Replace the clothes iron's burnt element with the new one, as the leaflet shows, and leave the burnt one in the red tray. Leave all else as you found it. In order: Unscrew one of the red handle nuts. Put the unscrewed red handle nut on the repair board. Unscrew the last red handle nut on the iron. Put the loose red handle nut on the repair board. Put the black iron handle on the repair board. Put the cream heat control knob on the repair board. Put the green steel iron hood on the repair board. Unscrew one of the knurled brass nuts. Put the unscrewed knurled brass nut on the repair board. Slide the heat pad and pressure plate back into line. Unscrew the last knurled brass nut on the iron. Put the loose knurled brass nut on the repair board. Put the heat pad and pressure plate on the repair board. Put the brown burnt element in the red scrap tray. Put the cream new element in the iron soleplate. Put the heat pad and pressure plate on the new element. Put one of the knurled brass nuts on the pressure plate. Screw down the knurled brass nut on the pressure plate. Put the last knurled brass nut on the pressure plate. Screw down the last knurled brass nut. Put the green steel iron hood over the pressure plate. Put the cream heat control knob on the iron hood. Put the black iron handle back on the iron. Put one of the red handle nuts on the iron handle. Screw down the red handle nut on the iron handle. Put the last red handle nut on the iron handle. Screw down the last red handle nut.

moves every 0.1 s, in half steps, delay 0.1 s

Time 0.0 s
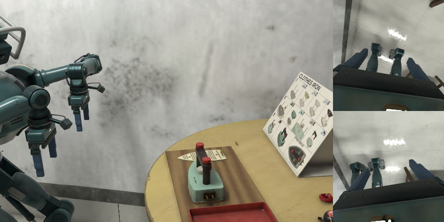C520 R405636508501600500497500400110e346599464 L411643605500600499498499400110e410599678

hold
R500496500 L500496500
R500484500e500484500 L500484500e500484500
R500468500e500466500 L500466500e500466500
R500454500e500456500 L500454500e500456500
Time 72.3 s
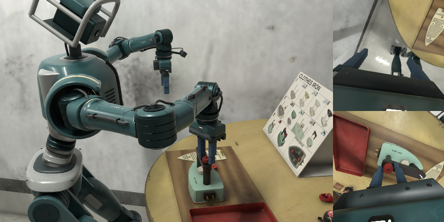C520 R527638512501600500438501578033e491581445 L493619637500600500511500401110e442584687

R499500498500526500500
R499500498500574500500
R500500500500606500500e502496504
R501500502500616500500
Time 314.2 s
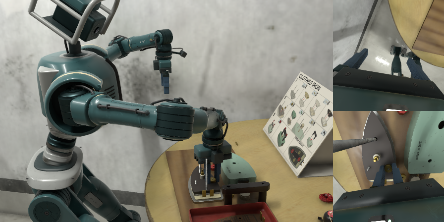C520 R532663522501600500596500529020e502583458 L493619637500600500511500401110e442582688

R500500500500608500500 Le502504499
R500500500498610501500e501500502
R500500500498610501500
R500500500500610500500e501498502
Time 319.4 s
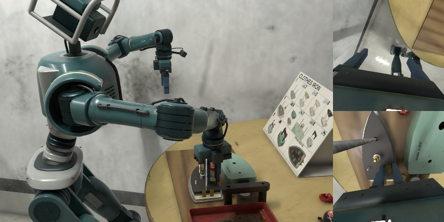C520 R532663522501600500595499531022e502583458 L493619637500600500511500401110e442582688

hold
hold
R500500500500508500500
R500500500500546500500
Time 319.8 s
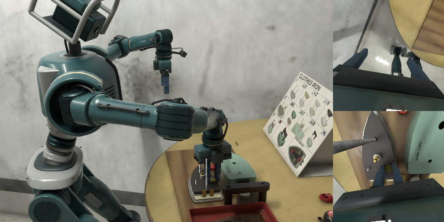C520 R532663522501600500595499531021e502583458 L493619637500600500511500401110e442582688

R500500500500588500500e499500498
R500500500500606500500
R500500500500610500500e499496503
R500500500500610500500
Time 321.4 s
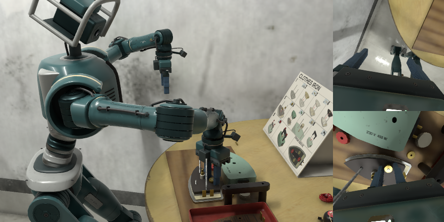C520 R532663522501600500569499428028e502583458 L493619637500600500511500401110e442583688

R500502500500390500500
R500500500500390500500e501496502
R500500500500398500496
R500500500500436500500
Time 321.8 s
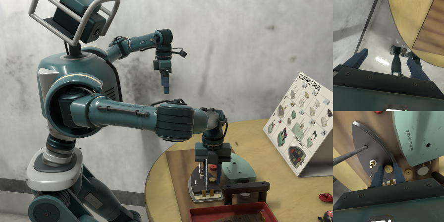C520 R532663522501600500600499503028e502583458 L493619637500600500511500401110e442583688

R500500500500478500500
R500498500502496499496
R500500500
R500500500500500500496
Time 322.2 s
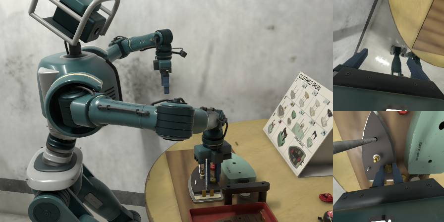C520 R532663522501600500595499531022e502583458 L493619637500600500511500401110e442583688

hold
hold
R500500500500508500500
R500500500500548500500
R500500500500590500500e500496500
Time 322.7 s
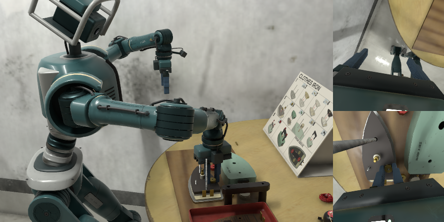C520 R532663522501600500596499530021e502583458 L493619637500600500511500401110e442583688

R500500500498608501500
R500500500498610501500
R500500500500612500500e499502498
R500500500500612500496
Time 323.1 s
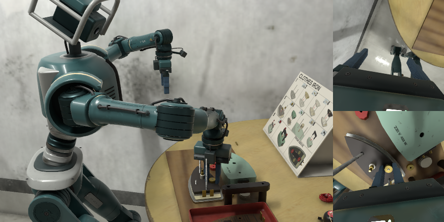C520 R533663522501600499591499458023e502583458 L493619637500600500511500401110e442583688

R500500500501610502496e499500498
R500500500501604502510
R500500500500566500505
hold
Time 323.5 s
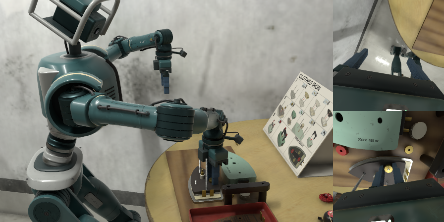C520 R533663522501600500531500405025e502584458 L493619637500600500511500401110e442583688

hold
R500500500500492500500
R498500501500454500500e500496500
R500500500500412500500
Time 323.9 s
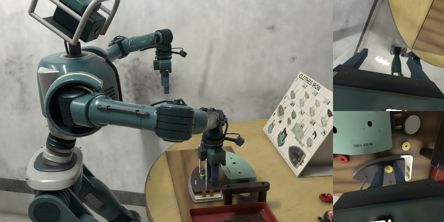C520 R533663522501600500523500403028e502584458 L493619637500600500511500401110e442583688

R500500500500392500500e500498500
R500500500500390500500
R500500500500390500500e500496500
R500500500502390499500
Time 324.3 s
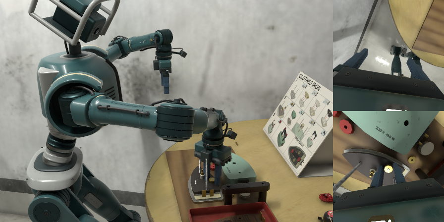C520 R532663522501600500583499444028e502584458 L493619637500600500511500401110e442583688

R500500500502390499500e499498498
R500500500500398500496
R500500500499436498500
R500500500500476500500
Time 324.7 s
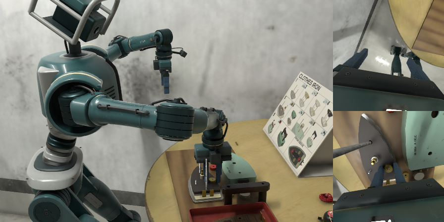C520 R532663522501600500598499521028e502583458 L493619637500600500511500401110e442582688

R500500500500496500496
hold
hold
R500500500500508500500
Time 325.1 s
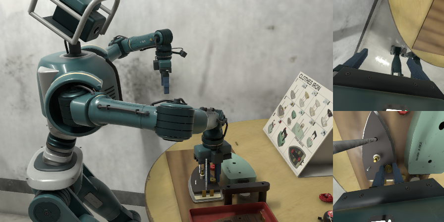C520 R532663522501600500595499531022e502583458 L493619637500600500511500401110e442582688

R500500500500548500496e500498500
R500500500500588500500
R500500500500606500500e500500500
R500500500501610502500
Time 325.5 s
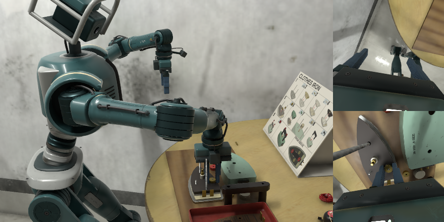C520 R532663522501600500600499497021e502583458 L493619637500600500511500401110e442582688

R500500500501612502500e500500500
R500500500498612501500 Le502504499
R500500500498610501500e501498502
R500500500500602500500
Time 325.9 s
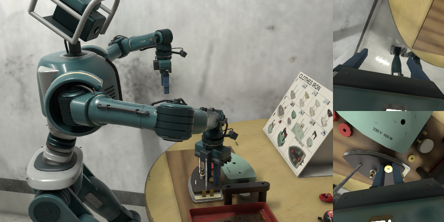C520 R532663522501600500565499424021e502584458 L493619637500600500511500401110e442582688

R500500500500564500500
R500500500500524500500
hold
hold
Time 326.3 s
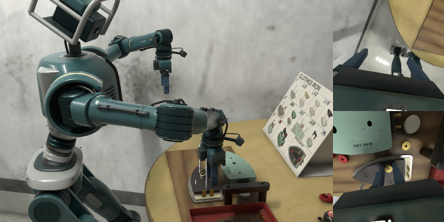C520 R532663522501600500521499402022e502584458 L493619637500600500511500401110e442582688

R500500500500500500510
R500500500500500500509
hold
hold
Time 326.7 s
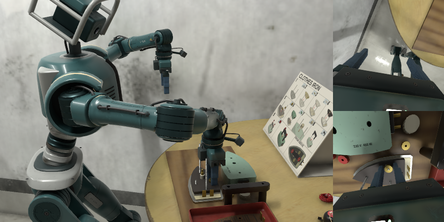C520 R533663522501600499521499402031e502584458 L493619637500600500511500401110e442582688

R500498500
R500480500
R500456500e494474494
R500434500e493462495
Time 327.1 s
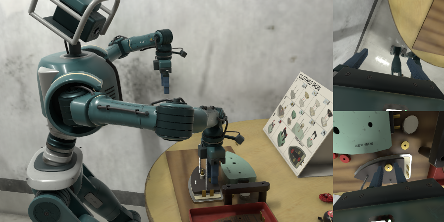C520 R532660522501600500521499402031e502583458 L493619637500600500511500401110e442582688

R500422500500496500500
R501424497500486500500
R504440495500472500500
R510462493501446502500
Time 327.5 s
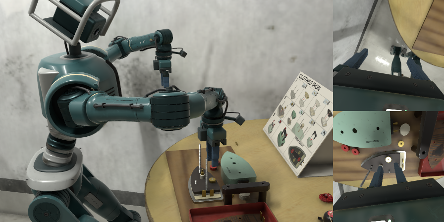C520 R533644522501600500528500404031e500575456 L493619637500600500511500401110e442583688

R512480489501422502500
R514492488500412500500e497500495
R516498487500412500500e498500496
R516500487500412500500e498504496
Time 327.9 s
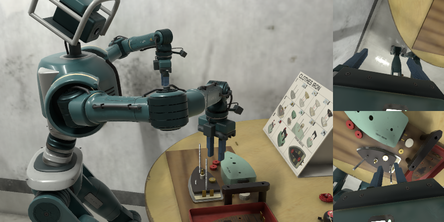C520 R535640520500600500576500435031e498575455 L493619637500600500511500401110e442583688

R516502487500410500500e497504495
R516500487502410499500
R514500488500410500500
R516500487499410498500
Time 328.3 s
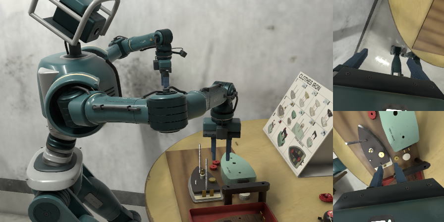C520 R538640517500600501600500497031e498576454 L493619637500600500511500401110e442583688

R516500487499410498500e498502496
R514500488502410499500e499502498
R514500488502410499500e498504496
R515504485500410500500e499504498
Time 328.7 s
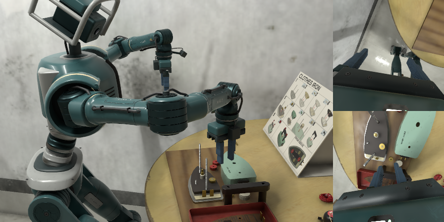C520 R542640514500600500580500560031e498577453 L493619637500600500511500401110e442583688

R516508487499412498500
R512522489499424498500
R510538493502440499500
R506564494502466499500
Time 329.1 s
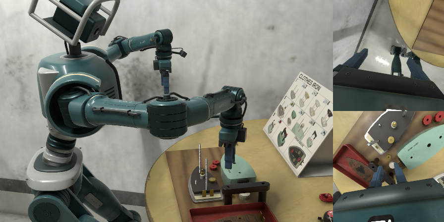C520 R545643511501600499531500595031e498579453 L493619637500600500511500401110e442583688

R503582496e505528504
R500578500
R501558502
R500530500500500500500
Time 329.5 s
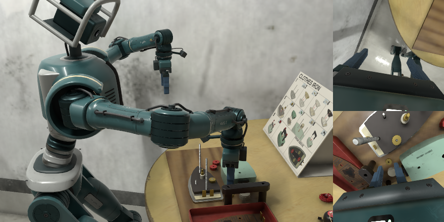C520 R545659511501600500521500598031e499585454 L493619637500600500511500401110e442584687

hold
hold
R500514500
R502530499
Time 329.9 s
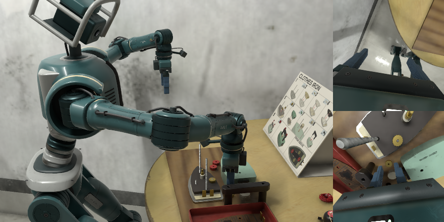C520 R545662511501600500521500598031e499587454 L493619637500600500511500401110e442584687

R502532499
R500522500
R500518500
R500516500
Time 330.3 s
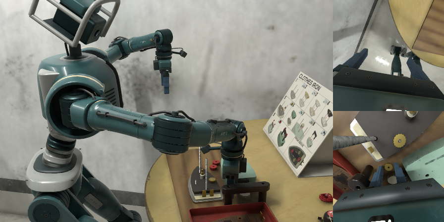C520 R545668510501600500521500598031e500590455 L493619637500600500511500401110e442584687

hold
hold
R500500500500500500469
hold
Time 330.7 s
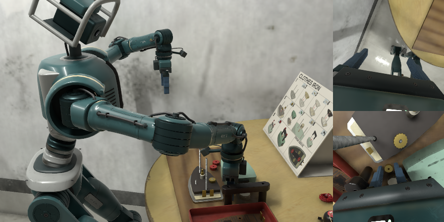C520 R545670510501600500521500598031e500591455 L493619637500600500511500401110e442584687

hold
R500500500
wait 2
R500480500
R500456500
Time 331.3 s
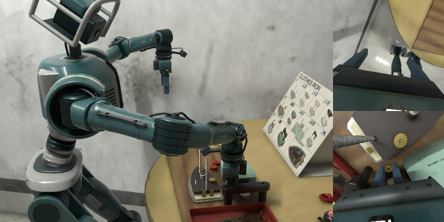C520 R546670510501600500521500598021e500591455 L493619637500600500511500401110e442584687

R500436500
R500424500e493462492
R500410500
R498400501
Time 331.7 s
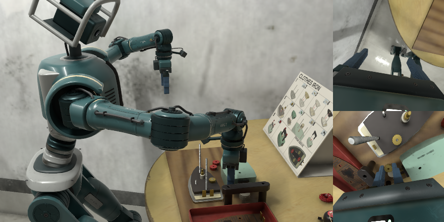C520 R545657510501600500521500598021e499585453 L493619637500600500511500401110e442584687

R490402503
R481412506498498501500
R462442514498496501500e490470494
R443474522500494500500e488478491
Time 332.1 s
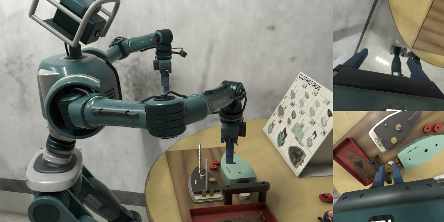C520 R543636511501600500521500598021e497577452 L493619637500600500511500401110e442584687

R425494529500492500500
R413504533500490500500
R419516531501490502500
R432532526501492502500
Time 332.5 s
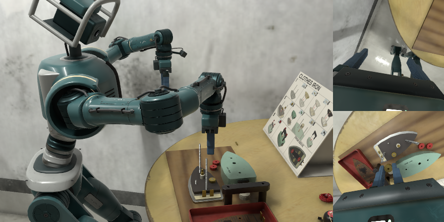C520 R528633517502600499515500599021e495574450 L493619637500600500511500401110e442584687

R460556515
R488572507
R499568503e508522507
R500552500
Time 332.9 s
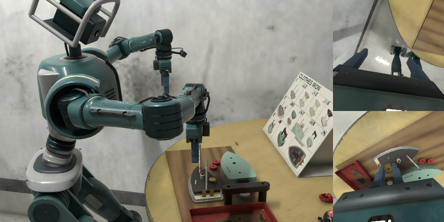C520 R519644521501600500511500599021e496579450 L493619637500600500511500401110e442584687

R502528499
hold
hold
hold
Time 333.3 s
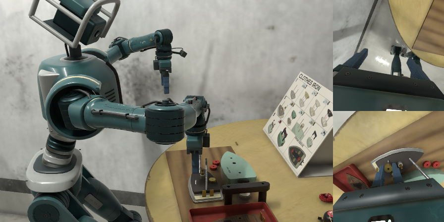C520 R519651521501600500511500599021e497581451 L493619637500600500511500401110e442584687

R502506499500490500500
R504516498500480500500
R504528498500486500500
R502534499500494500500
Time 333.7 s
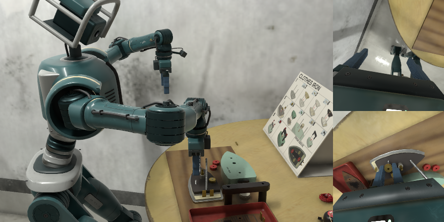C520 R519654521501600500503500600021e497582451 L493619637500600500511500401110e442584687

R500530500
R500520500
R500514500
R500510500
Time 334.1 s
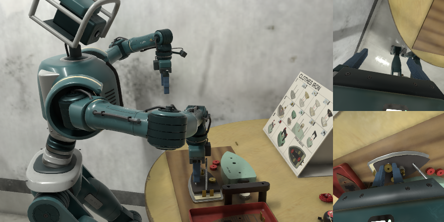C520 R519660521501600500501500600021e497585451 L493619637500600500511500401110e442584687

R500506500
hold
hold
hold
R500508500500496500500
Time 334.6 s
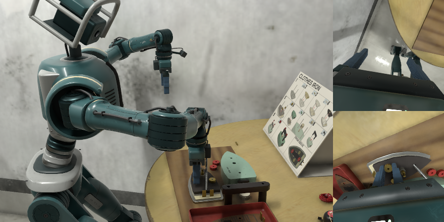C520 R519661521501600500501500600021e497586452 L493619637500600500511500401110e442584687

R498514501500500500500
R498510501500540500500
R500502500500586500500e501502502
R500502500500608500500
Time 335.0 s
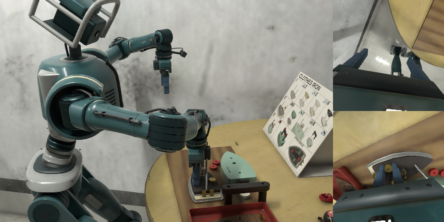C520 R519662521501600499512500599021e498587452 L493619637500600500511500401110e442584687

R500502500500610500500
R500502500500610500500e498506496
R501502502500612500500
R501500502500612500500
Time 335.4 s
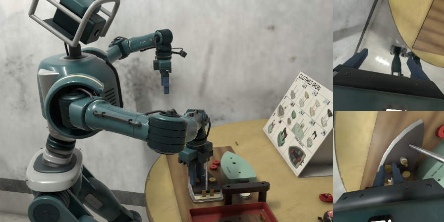C520 R519662521501600499581500559020e497588451 L493619637500600500511500401110e442584687

R501500502502602499510e499502498
R501500502502564499508
hold
hold
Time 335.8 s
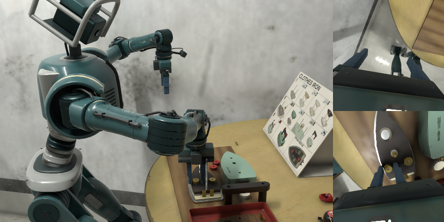C520 R519662521501600500600499494029e497589451 L493619637500600500511500401110e442584688

R500500500501492502500
R500500500500454500500
R500500500500412500500
R500500500500392500500e504494503
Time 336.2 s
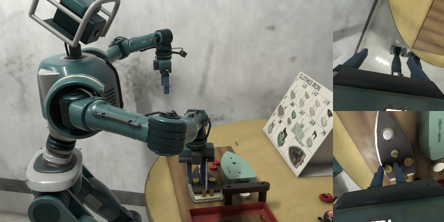C520 R519662521501600500600499507028e497589451 L493619637500600500511500401110e442584687

R500500500500390500500
R500500500500390500500
R500500500500390500500e501490502
R500498500500390500500
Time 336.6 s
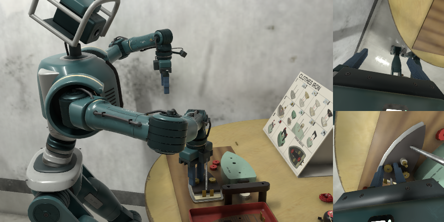C520 R519663521500600500563500578028e497588452 L493619637500600500511500401110e442584687

R500498500502396499472
R500500500502436499500
R500500500500478500500
hold
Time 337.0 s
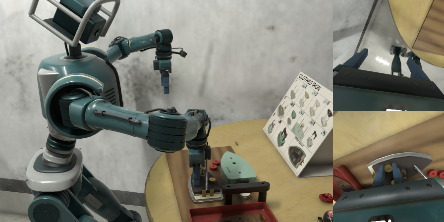C520 R519662521501600500499500600021e498587452 L493619637500600500511500401110e442584688

R500500500500508500500
R500500500500546500500
R500500500500588500500e499498498
R500500500500606500500
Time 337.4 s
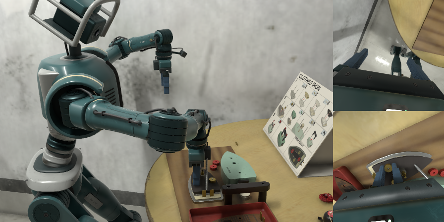C520 R519662521501600500512500599020e497587452 L493619637500600500511500401110e442584687

R500500500498610501500
R500500500498610501500
R501500502500612500500e503504501
R501500502500612500500
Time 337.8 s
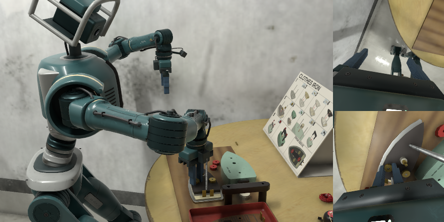C520 R519662520501600500581499559020e497588451 L493619637500600500511500401110e442583687

R501500502500602500510
R501500502500564500508
hold
hold
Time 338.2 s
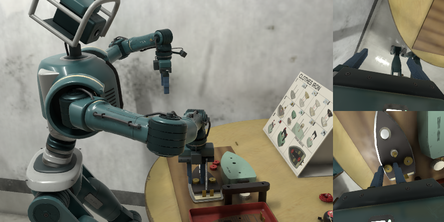C520 R519662521501600500600499494028e497589451 L493619637500600500511500401110e442584688

R500500500500492500500
R500500500500454500500e503492501
R500500500500412500500
R500500500500392500500
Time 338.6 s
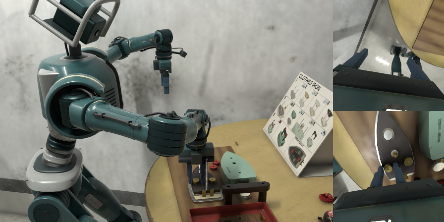C520 R519662521501600500600499507028e497589451 L493619637500600500511500401110e442584687

R500500500500390500500e500490500
R500500500500390500500
R500500500500390500500
R500502500500390500500
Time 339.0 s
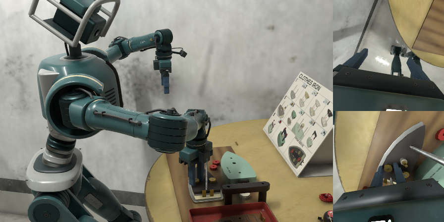C520 R519662521501600500563500578028e498587452 L493619637500600500511500401110e442584687

R500500500500396500472e502492504
R500500500500436500500
R500500500502478499500
hold
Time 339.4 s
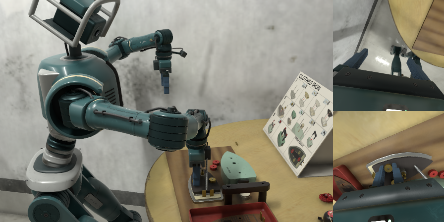C520 R519662521501600499499501600021e498586452 L493619637500600500511500401110e442584687

R500500500500508500500
R500500500500546500500
R500500500500588500500
R500500500500608500500e499500498
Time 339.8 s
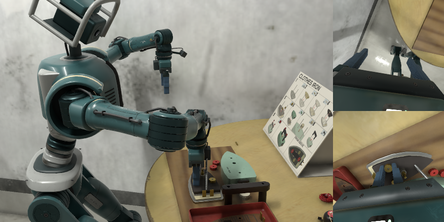C520 R519662521501600500512500599020e498587452 L493619637500600500511500401110e442584687

R500500500500610500500
R500500500500610500500
R501500502500610500500
R501500502501610502500
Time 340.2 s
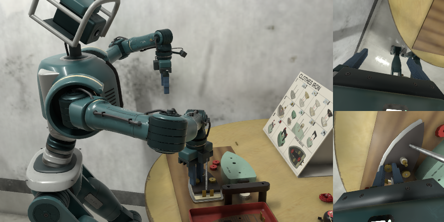C520 R519663521501600500581499559020e497588451 L493619637500600500511500401110e442584687

R501500502500604500500e501504502
R501500502500566500500
hold
hold
